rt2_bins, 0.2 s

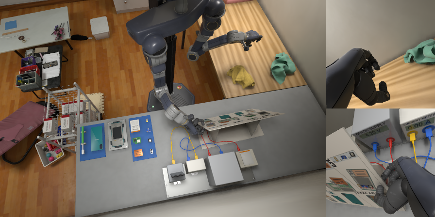R 499 -187 143, 25 87 -43, 74 -46 -50, 0, tips 18 36 106, 19 53 108, 6 45 62, -10 42 56, -22 42 51. L 292 478 189, 16 48 -86, -26 -82 -50, 17, tips 17 -25 106, 17 -69 108, 6 -44 74, -10 -40 66, -21 -39 59. Base. Camera 626 -586 1157, -33 25 -91, 63 78 -1

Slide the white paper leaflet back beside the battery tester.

0 127 124 130 128 128 128 235 128 123 129 127 136 127 128 128 130 128 128 129 128 127 129 128 128 128 128 128 128 210 128 128 128 128 128 128 128 128 128 128 128 128 128 128 128 128 128 128
